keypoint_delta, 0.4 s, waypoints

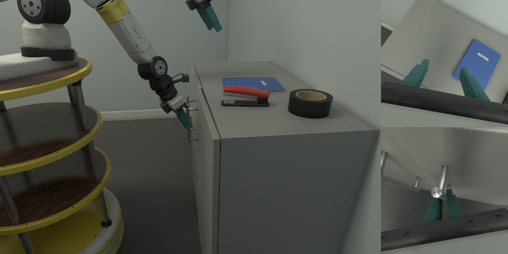R -22 441 920, 41 89 21, 47 0 -88, 12. L 89 111 1106, 50 85 17, 33 0 -95, 67. Camera 1114, -1 44 90, 100 2 0

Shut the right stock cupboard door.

R511499505492499523513500471 L500500500
